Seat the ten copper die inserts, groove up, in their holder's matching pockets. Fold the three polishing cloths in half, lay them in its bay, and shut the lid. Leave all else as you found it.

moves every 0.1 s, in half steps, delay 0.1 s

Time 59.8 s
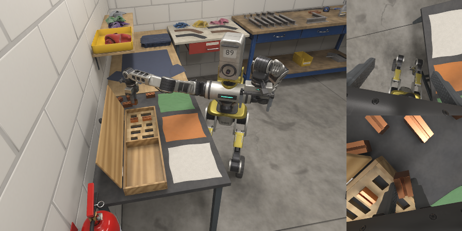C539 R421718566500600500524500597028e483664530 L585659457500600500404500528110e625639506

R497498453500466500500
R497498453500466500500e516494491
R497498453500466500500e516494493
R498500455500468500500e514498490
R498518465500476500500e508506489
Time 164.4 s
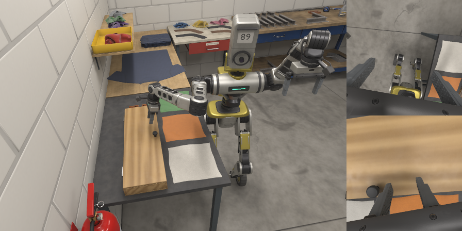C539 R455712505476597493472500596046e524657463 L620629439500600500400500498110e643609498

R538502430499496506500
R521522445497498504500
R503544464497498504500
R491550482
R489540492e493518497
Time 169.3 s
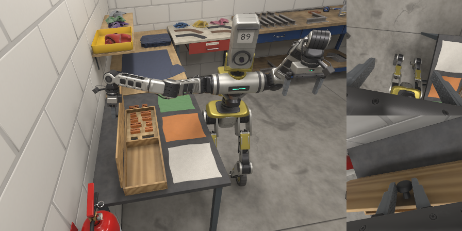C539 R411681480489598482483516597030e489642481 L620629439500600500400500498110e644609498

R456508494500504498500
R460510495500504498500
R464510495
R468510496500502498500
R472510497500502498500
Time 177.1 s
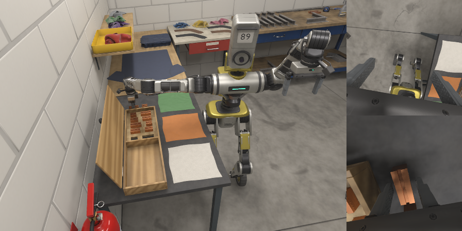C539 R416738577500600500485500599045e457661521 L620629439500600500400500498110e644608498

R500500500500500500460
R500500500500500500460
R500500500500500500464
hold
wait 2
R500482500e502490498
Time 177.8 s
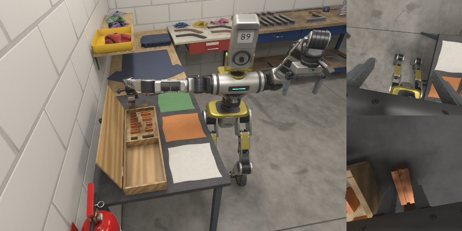C539 R416738576500600500485500599028e457661521 L620629439500600500400500498110e644608498

R500460500
R500432500
R500412500
R505418487
R512438470
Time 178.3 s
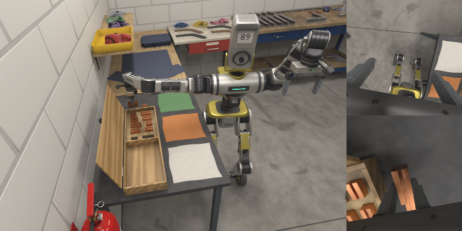C539 R416726576500600500485500599028e458658519 L620629439500600500400500498110e643609498

R524466448
R532484429
R536496419
R536496417
R538496418e549474436
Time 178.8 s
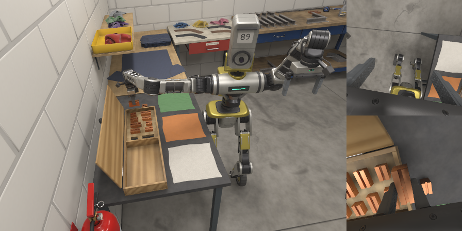C539 R422718561500600500485500599028e465651504 L620629439500600500400500498110e643609498

R538496418e552476439
R536496419
R536496419
R536496419
R536496419
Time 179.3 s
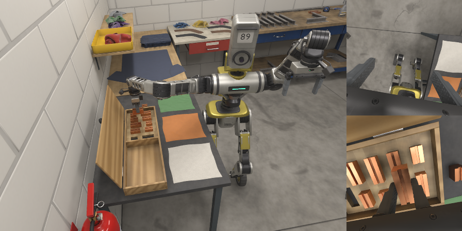C539 R432718539500600500485500599028e479646487 L620629439500600500400500498110e644608498

R536496419
R536496419
R536496419e568496464
R536496417e569496468
R536496417500498500500e571502471
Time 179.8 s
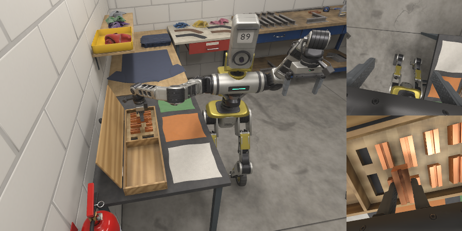C539 R441718517500600500485500599028e497646474 L620629439500600500400500498110e644609498

R533500421e566506476
R528518440
R518536461
R508544481
R503538493
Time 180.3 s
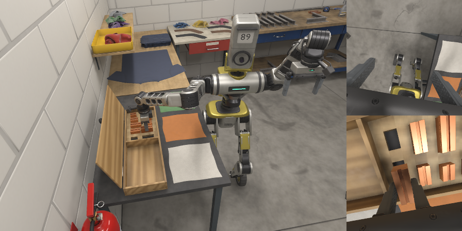C539 R449722499500600501484499599028e512649467 L620629439500600500400500498110e643609498

R502520500
hold
R500496502
hold
hold
R500500500
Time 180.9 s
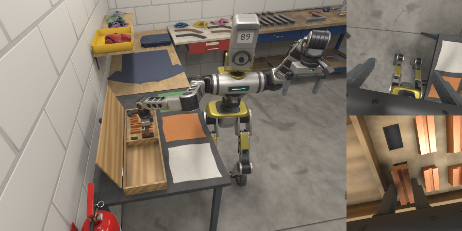C539 R449728498500600500484500599028e511652467 L620629439500600500400500498110e643609498

R500504500
R498506500
R498506500
R500504500
R502504500
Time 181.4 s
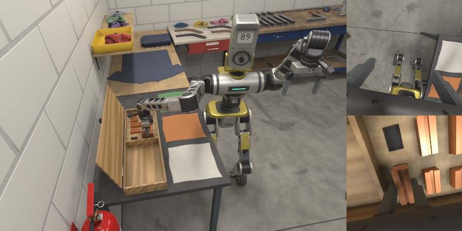C539 R449730498500600500484500599028e510653467 L620629439500600500400500498110e644609498

R502502500
R500502500
R500504500
R500506500
R500506500
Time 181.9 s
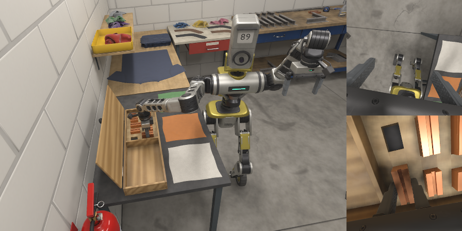C539 R449732498500600500484500599028e510654467 L620629439500600500400500498110e644609498

R500504500
R500504500
R500504500
hold
hold
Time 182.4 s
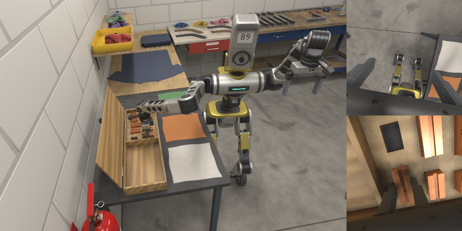C539 R449734498500600500484500599028e509655466 L620629439500600500400500498110e644609498

hold
R500496500
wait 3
R500500500500500500510
R500500500500500500508
hold
hold
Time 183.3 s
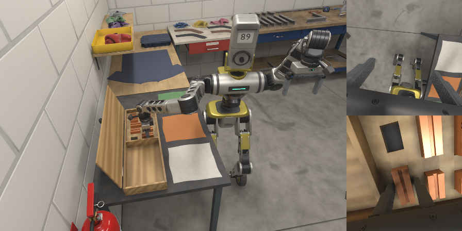C539 R449734498500600500484500599037e509655466 L620629439500600500400500498110e644609498

hold
hold
R500486500
R502468502498500500510
R501446506
R499438516500500500500
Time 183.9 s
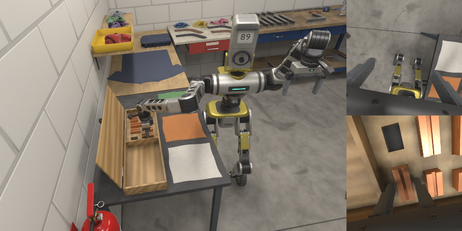C539 R449731498500600500484500599046e510653467 L620629439500600500400500498110e644609498

R492456541
R488482565
R485496581
R486500585e440488527
R486500587e439488531
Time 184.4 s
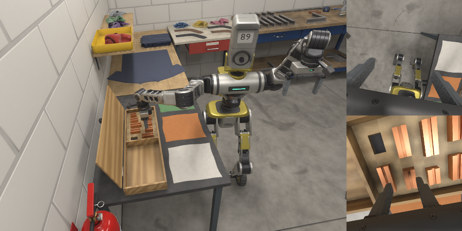C539 R447721511500600500484500599046e504648470 L620629439500600500400500498110e644609498

R486500587e439494533
R486500585e438498537
R484500585
R484500585
R486500585
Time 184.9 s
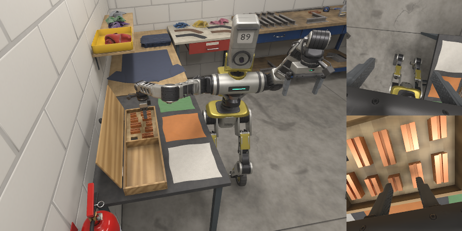C539 R443721536500600499484501599046e483647483 L620629439500600500400500498110e643609498

R486500585
R484500585502502500500
R484500585
R486500585
R486500585
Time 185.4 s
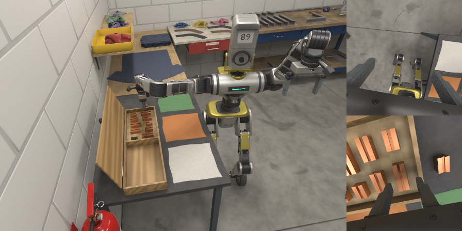C539 R439721557500600500485500599046e471649495 L620629439500600500400500498110e643609498

R484502585
R486510575
R491524561
R496550534
R498570512
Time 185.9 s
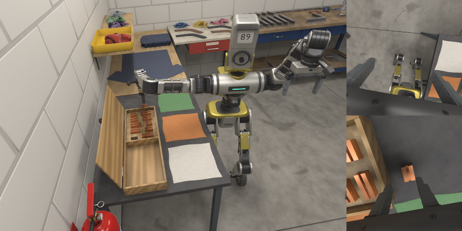C539 R436724578500600500485500599046e460655512 L620629439500600500400500498110e643609498

R500566500
R500548500
R500524498
hold
hold
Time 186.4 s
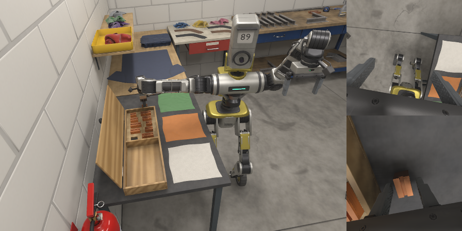C539 R436738580500600500485500599046e458658516 L620629439500600500400500498110e643609498

hold
R500500502500500500460
R500500502500500500460
R500500500500500500466
hold
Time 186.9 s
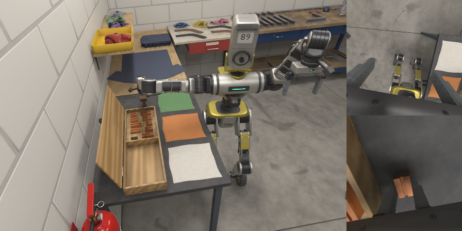C539 R436738579500600500485500599028e459658516 L620629439500600500400500498110e643609498

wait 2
R500482500
R500460500
R500434500
R498416498
R499422486
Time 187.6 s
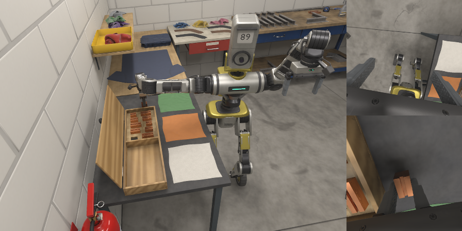C539 R436730579500600500485500599028e459657514 L620629439500600500400500498110e643609498

R498440469
R496466444
R494488422e535472443
R494500411
R493500409
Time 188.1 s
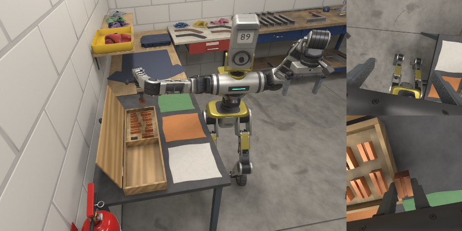C539 R435718568500600500485500599028e465652503 L620629439500600500400500498110e643609498

R492498411
R494498411
R494498411
R492498411
R492498411
